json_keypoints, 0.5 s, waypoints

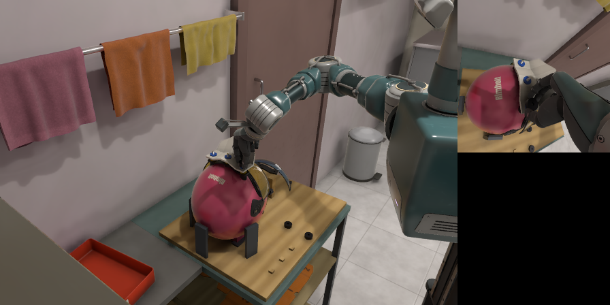R 443 -267 1083, 1 0 -100, 45 -89 0, 21, tips 15 30 124, 24 65 125, 6 67 125, -10 40 65, -21 40 58. Base. Camera 308 642 1639, 17 -85 -50, -98 -19 0
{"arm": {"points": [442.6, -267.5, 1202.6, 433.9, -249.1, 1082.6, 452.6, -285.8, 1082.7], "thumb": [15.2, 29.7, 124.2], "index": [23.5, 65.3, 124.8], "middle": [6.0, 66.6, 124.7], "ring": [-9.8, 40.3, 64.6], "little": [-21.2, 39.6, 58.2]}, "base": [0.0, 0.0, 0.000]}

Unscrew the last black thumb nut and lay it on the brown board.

{"arm": {"points": [441.4, -268.6, 1202.6, 429.2, -264.5, 1082.7, 453.2, -272.0, 1082.6], "thumb": [17.2, 49.9, 117.9], "index": [22.2, 56.1, 122.6], "middle": [6.0, 56.3, 121.5], "ring": [-9.8, 40.2, 58.7], "little": [-20.3, 40.9, 53.7]}, "base": [-0.1, -0.1, 0.000]}
